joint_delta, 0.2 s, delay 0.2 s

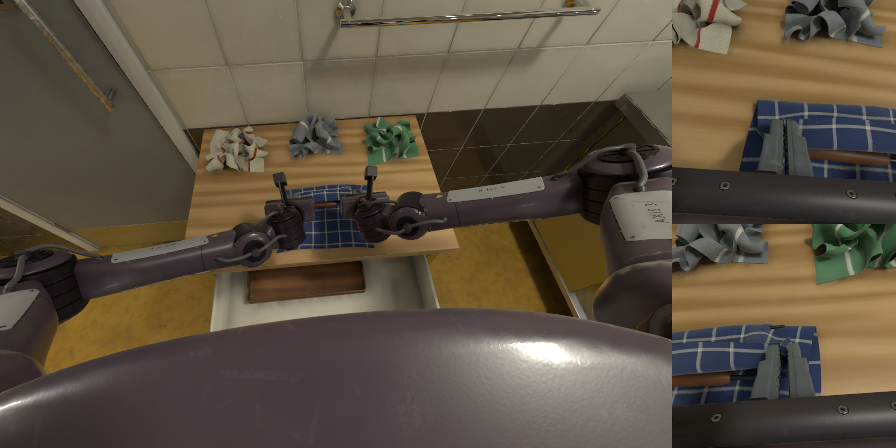R joints 67 40 -113 105 -2 -62 109, 536 -113 167, 77 0 -64, -1 -100 0, 7. L joints 47 35 -93 100 13 -65 81, 540 62 167, 77 0 -64, -1 -100 0, 2. Torso joints 771. Base. Camera 120 -7 788, 47 -5 -88, -11 -99 0

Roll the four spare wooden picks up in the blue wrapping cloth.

R501497489501514497497501 L502498488499512499499502 B500500500
